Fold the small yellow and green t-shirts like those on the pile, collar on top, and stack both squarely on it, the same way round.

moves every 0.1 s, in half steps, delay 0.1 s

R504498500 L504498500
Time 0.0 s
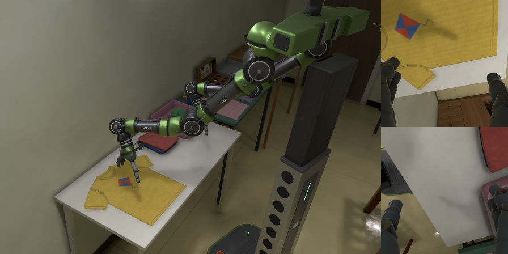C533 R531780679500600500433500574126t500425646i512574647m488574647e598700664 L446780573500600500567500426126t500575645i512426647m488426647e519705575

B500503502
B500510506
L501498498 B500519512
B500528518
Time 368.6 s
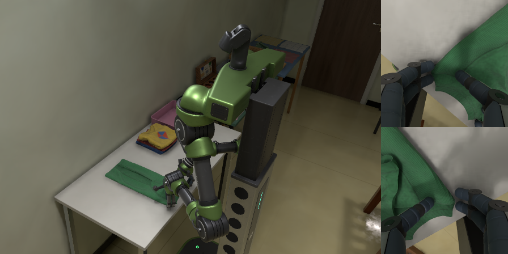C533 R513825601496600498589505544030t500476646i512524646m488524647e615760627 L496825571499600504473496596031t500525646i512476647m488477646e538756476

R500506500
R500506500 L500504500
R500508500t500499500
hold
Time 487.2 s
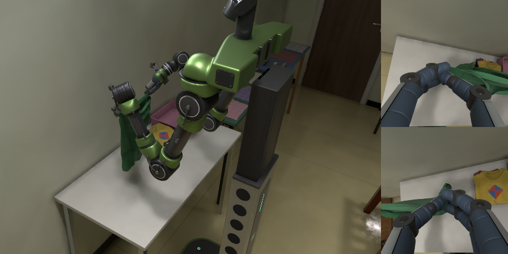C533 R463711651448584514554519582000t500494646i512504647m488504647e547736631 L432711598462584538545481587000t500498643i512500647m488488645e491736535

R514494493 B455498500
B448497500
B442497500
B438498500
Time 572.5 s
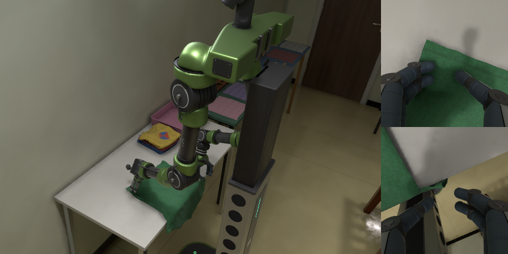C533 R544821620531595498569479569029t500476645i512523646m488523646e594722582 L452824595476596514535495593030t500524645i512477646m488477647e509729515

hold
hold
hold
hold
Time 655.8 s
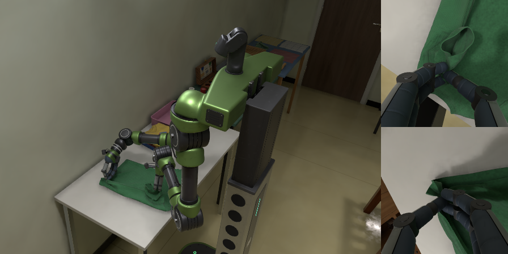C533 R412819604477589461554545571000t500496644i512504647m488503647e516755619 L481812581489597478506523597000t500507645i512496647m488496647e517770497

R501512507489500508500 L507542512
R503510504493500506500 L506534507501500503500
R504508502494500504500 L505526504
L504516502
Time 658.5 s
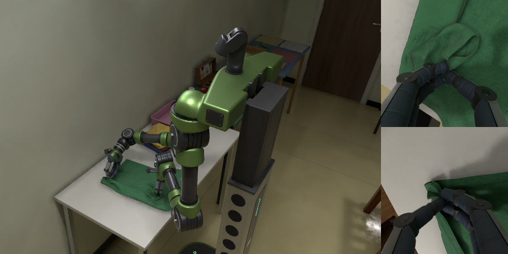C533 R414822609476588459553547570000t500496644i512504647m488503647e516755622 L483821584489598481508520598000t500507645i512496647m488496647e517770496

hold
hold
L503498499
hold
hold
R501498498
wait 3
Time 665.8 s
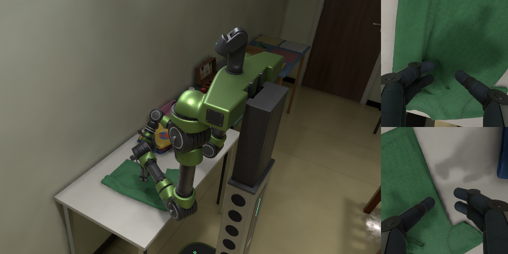C533 R464809646500600500564500577028t500477645i512522647m488522647e549769617 L463810599501600500522500598030t500524646i512477647m488477647e510771514

R595500485500504500500 L428496546499506502500
R594500484501504498500 L428498550499506502500
R590500482499504497500 L435500560499508502500
R584502482 L443502570499506502500
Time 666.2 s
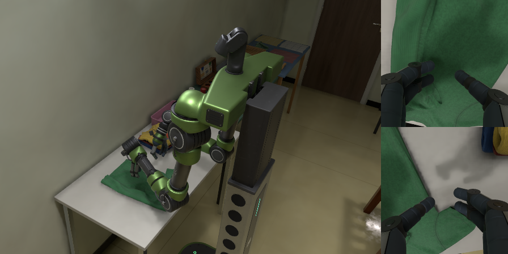C533 R480809644499600500566501575028t500477645i512522647m488522647e562771611 L451810607500600499525501597030t500524646i512477647m488477647e501770525

R576504480499504497500 L457502579499506502500
R569506479 L467504586496506503500
R565508479 L472506588496506503500
R563510479499502497500 L477506591496506503500
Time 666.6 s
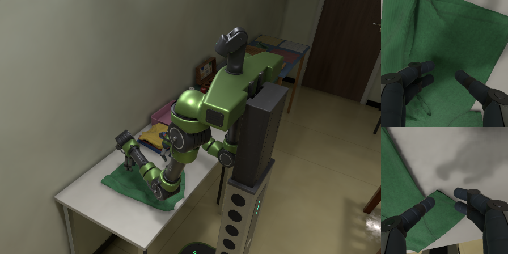C533 R493810641500600500567500574028t500477645i512522647m488522647e572771603 L442810620500600498528502596030t500524646i512477647m488477647e491765537

R562512480 L480510590496506503500
R562512480 L480512590496506503500
R558520481 L481518584496506503500
R551530480 L482526571497506501500
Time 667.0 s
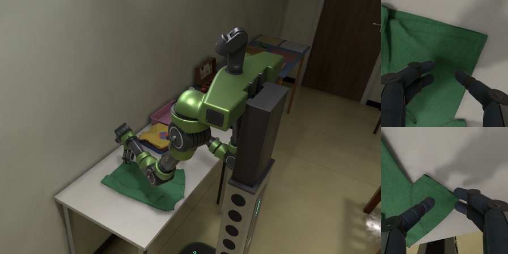C533 R503812638501600499568500573028t500477645i512522647m488522647e580770596 L438812635499600495532505595030t500524646i512477647m488477647e484758551

R541536484 L487532556497504501500
R531534486 L491530538499504502500
R519526491 L494522522499502502500
R511514494 L498510510
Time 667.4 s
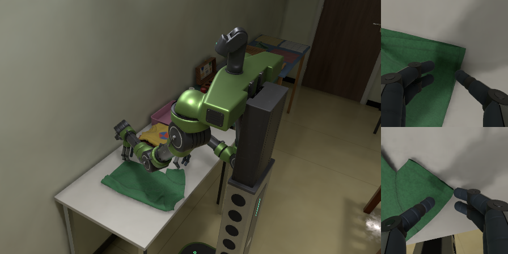C533 R511818636501600499568500573028t500477645i512522647m488522647e585768590 L435817646498600493534508594030t500524646i512477647m488477647e478749562

hold
hold
hold
hold
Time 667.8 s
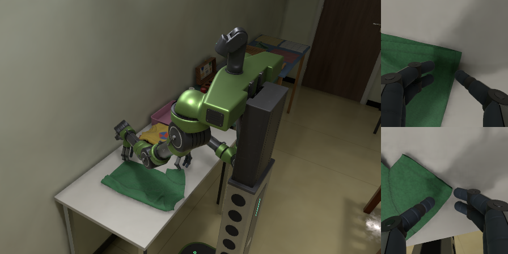C533 R512819635501600499568500573028t500477645i512522647m488522647e586768589 L435819648497600493535508593030t500524646i512477647m488477647e477747564

R501498498500502500500
hold
L500498496
hold
hold
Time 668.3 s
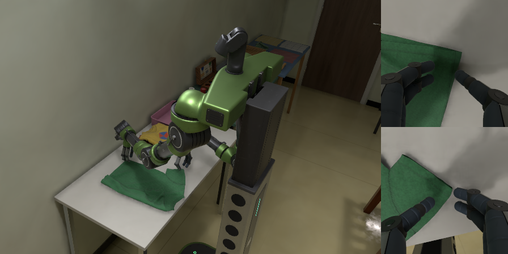C533 R512819635501600499569500573028t500477645i512522647m488522647e586768589 L435819648497600493535508593030t500524646i512477647m488477647e477748564

hold
R499502497 L501502498
R499508497 L501508498
R500514496 L501514498
R500518496 L503518499
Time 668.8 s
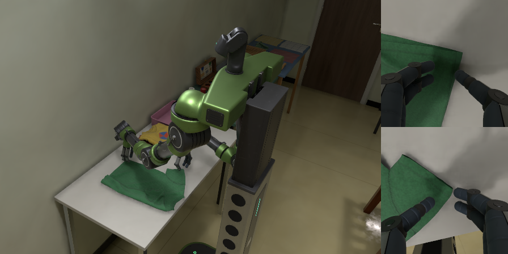C533 R512820635502600499569500573028t500477645i512522647m488522647e586768589 L435820647497600493535508593030t500524646i512477647m488477647e477748564

R499522493 L502522501
R499522493 L503524499
R499518493 L500520500
R500514496 L501514498
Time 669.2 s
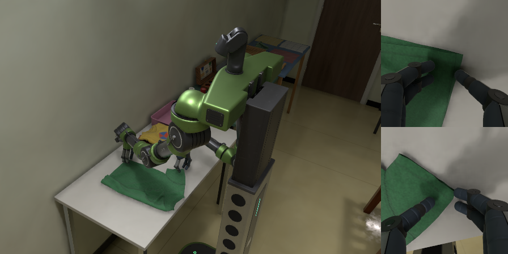C533 R512823635502600499569500573028t500477645i512522647m488522647e587767589 L435823648497600492535508593030t500524646i512477647m488477647e477747565

hold
L501502498
hold
hold
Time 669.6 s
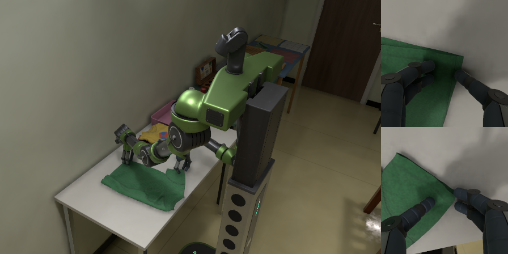C533 R512825634502600499569500573028t500477645i512522647m488522647e587767589 L435825648497600493535508593030t500524646i512477647m488477647e476746565

hold
R501500498 L501500498
R501502498 L501502498
R501504498
L499504497
R501504498
hold
Rt500499501
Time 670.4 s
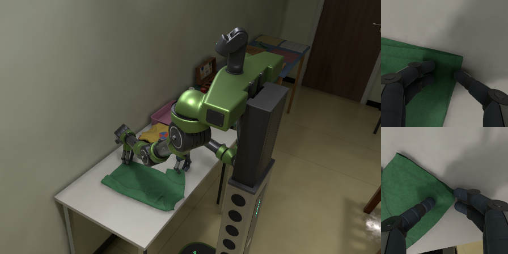C533 R512826634501600499569500573027t500478645i512522647m488522647e587767589 L435825648497600493535507593029t500523645i512477647m488477647e476745566

L502504496
Lt500502500
hold
Rt500498501 Lt500502501
hold
Rt500503501i500496500m500496500 Lt500498501i500504500m500505500
Rt500505500i500495500m500495500 Lt500496500i500505500
Rt500505500i500495500m500495500 Lt500496500m500505500
Rt500506500i500495500m500495500 Lt500495500i500505500m500505500
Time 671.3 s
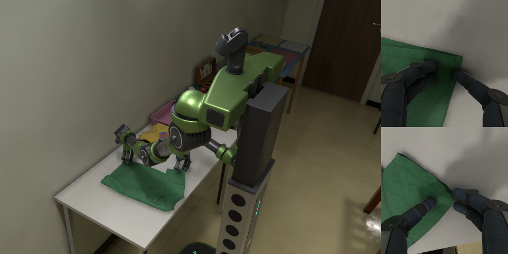C533 R511825634501600499569500573022t500480646i512519647m488520647e587767589 L435825648497600493535507594025t500522645i512480647m488480647e476746566

Rt500505500i500495500m500495500 Lt500496500i500505500m500505500
Rt500505500i500495500m500495500 L500506496t500496500i500505500m500506500
Rt500505500i500495500m500495500 Lt500496500i500505500m500506500
Rt500504500i500495500m500495500 Lt500496501i500505500m500506500
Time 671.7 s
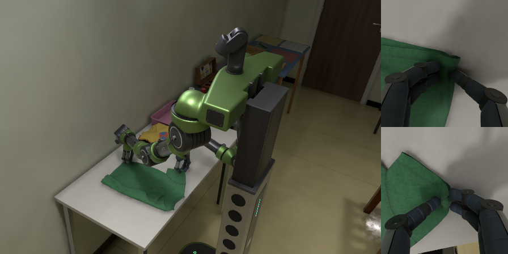C533 R511825634501600499569500573010t500486645i512514647m488514647e587767589 L435826648497600493535507594015t500517645i512485647m488486647e476746566

Rt500504500i500495500m500495500 L503504495t500496501i500505500m500506500
Rt500504501i500495500m500495500 Lt500496500i500505500m500506500
Rt500504501i500495500m500495500 L503506495t500495500i500505500m500506500
Rt500504501i500494500m500494500 Lt500495500i500505500m500506500
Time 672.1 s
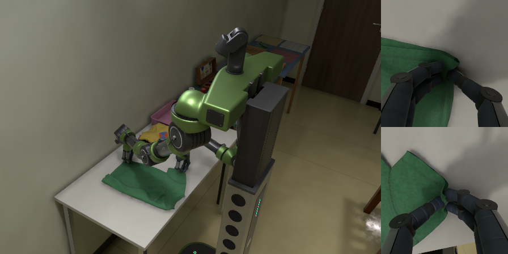C533 R511826634501600499569500573000t500491645i512508647m488508647e587767589 L435826648497600493535507594004t500513646i512491647m488492647e476745566

Rt500499500i500494499m500494499 Lt500495500i500505500m500506500
Rt500502499i500497499m500497499 Lt500494499i500506499m500502499
Rt500511495i500491496m500491496 L502506496t500497499i500505499m500503499
Rt500519490i500485492m500485492 Lt500488495i500509496m500510496
Rt500525486i500480489m500481489 Lt500481490i500515492m500517492
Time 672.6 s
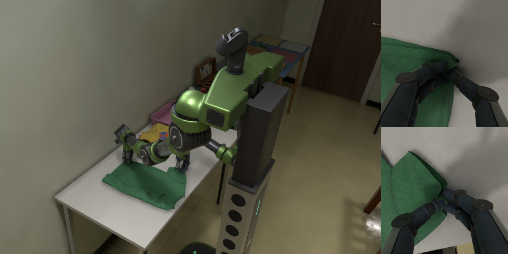C533 R511825634501600499569500573000t500493645i512505647m488505647e587767589 L435825648497600493535508594000t500511647i512494648m488494648e476745566

Rm500481490 L502504496t500475485i500520489m500522488
Rt500523487i500481490 Li500519490m500521489
R503504499 L504504497
Lt500476487
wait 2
R501506498 L502506496
hold
R503504499
L504504497
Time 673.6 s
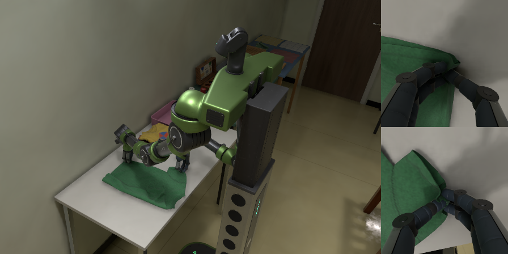C533 R511826634501600499569500573000t500494645i512505647m488505647e587767589 L435826648497600493535508593000t500509645i512495647m488496647e476745566

hold
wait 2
R501498498502500496500 L502500496503500499500
R499490497503500495500 L503496495507500499500
R496478494504502491500 L501488494511500496500
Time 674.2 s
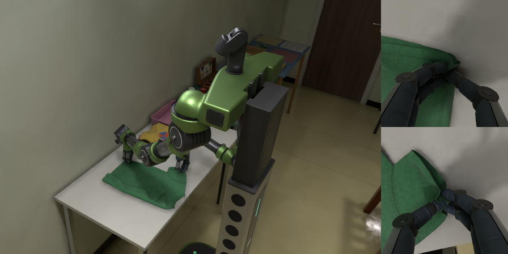C533 R511825634502600499569499573000t500494645i512505647m488505647e587767590 L435825648497600493535507594000t500509645i512495647m488496647e476746566

R493466490506504487500 L500482491514500493500
R492456485509506486500 L498478490514500493500
R489452482509508486500 L496480489514500493500
R489450477510510489500 L496482489511502494500
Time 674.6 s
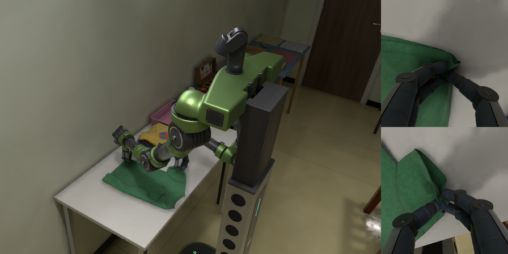C533 R510820633509600503570492571000t500494645i512505647m488505647e587768592 L435823647501600501535499594000t500509645i512495647m488497647e477749561

R488450474511512492500 L496484489511502494500
R488450470511510496500 L496486489509502495500
R487450467510510498500 L497486488509502495500
R487454465508510502500 L494484489509502495500
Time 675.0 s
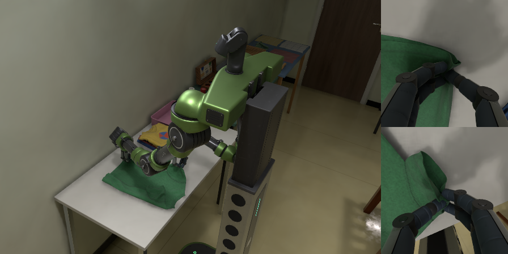C533 R508812629514599508574484566000t500494645i512505647m488504647e589768595 L434820646504600507536492593000t500509645i512495647m488497647e477752558

R486458463508510502500 L493484486509500495500
R484462459507510503500 L492486485509500495500
R479466455505510503500 L492488483510500493500
R478472452505510503500 L492488483510502493500
